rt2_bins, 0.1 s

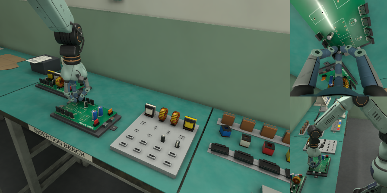R 464 190 36, 0 -1 -100, -52 86 0, 8, tips 0 -11 146, 11 6 146, -10 6 146. Base. Camera -18 -348 432, 79 38 -48, 47 -88 6

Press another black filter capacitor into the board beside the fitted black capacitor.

0 128 128 129 128 128 128 255 128 128 128 128 128 128 128 128 128 128 128 128
